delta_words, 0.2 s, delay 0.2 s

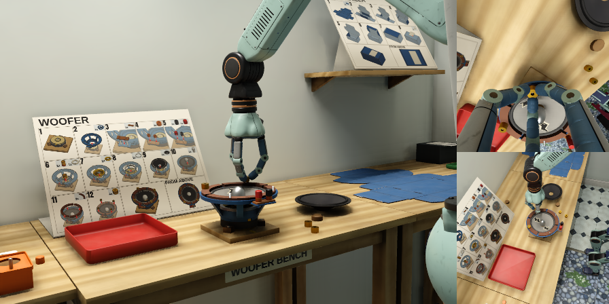R 36 206 1093, 0 100 0, 57 0 -82, 11, tips 0 -14 146, 12 6 146, -12 7 146. Base. Camera 321, 0 14 99, 100 3 0

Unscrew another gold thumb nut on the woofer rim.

R right 0 tipaway 0 open 8t500496500i504502500m497502500 B500500500
